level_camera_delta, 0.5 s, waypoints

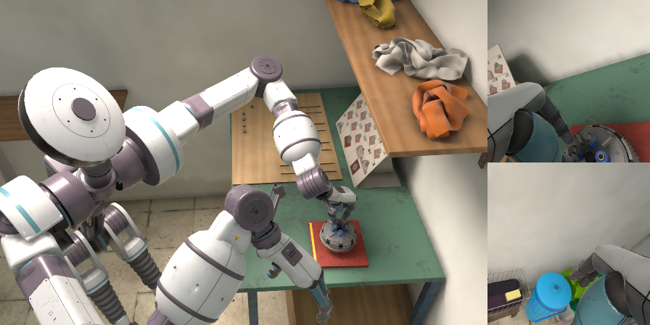R 84 893 507, 0 100 0, 75 0 -66, 119, tips 21 -14 152, 30 130 154, 6 130 155. L 286 1225 975, 0 100 -1, -86 0 -51, 6, tips 21 -39 153, 24 -78 155, 9 -54 93. Base. Camera 1351, -3 69 72, 100 4 0

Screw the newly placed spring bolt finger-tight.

R500500500500500500500t500500500 L500500499501489500499t501499501i500502500m500500500 B500500500
